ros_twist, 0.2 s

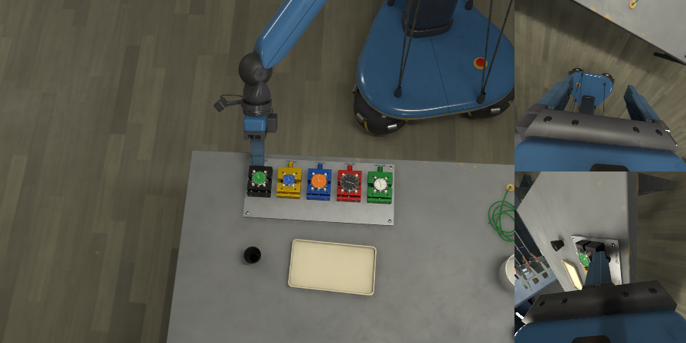R 554 -647 888, 66 -14 -74, -72 16 -67, 0. L 530 -23 1056, 1 -1 -100, 1 -100 1, 94. Camera 1077 -574 2218, -35 -6 -94, 13 99 -11

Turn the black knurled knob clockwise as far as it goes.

right_twist: {linear: {x: -0.001, y: -0.002, z: 0.016}, angular: {x: 0.00, y: 0.00, z: 0.00}}
right_gripper: {position: 0.001}
left_twist: {linear: {x: 0.001, y: 0.000, z: 0.000}, angular: {x: 0.00, y: 0.00, z: 0.00}}
left_gripper: {position: 0.094}
